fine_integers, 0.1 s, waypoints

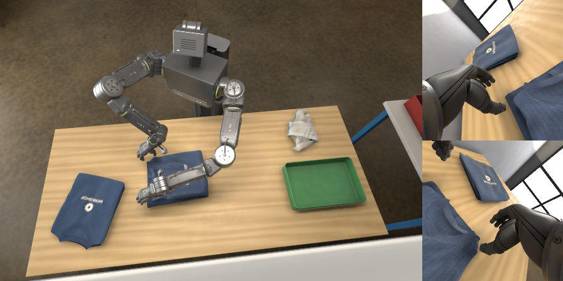R 451 -91 128, 0 0 -100, 72 -69 0, 50, tips 13 8 105, 18 71 106, 3 70 105, -11 71 103, -23 70 93. L 630 18 128, 0 0 -100, -59 81 0, 50, tips 13 -8 105, 18 -71 105, 3 -71 105, -11 -71 102, -24 -73 92. Base. Camera 756 402 1320, -40 -18 -90, -42 91 1
45075,-9130,12793,28874,12313,-4,4961,1261,835,10478,1789,7081,10556,301,7031,10549,-1063,7105,10252,-2277,7001,9306,62983,1764,12751,-9776,29846,10,5028,1281,-801,10472,1766,-7096,10532,340,-7081,10538,-1081,-7144,10235,-2354,-7322,9209,0,0,0

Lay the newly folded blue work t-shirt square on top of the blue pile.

45020,-9180,12261,28837,12387,34,4981,1272,771,10472,1786,7099,10556,297,7084,10546,-1066,7088,10251,-2318,7162,9203,62846,1660,12258,-9790,29852,-53,5035,1289,-771,10472,1767,-7037,10532,363,-7030,10536,-1083,-6992,10237,-2352,-7165,9210,-2,3,-5
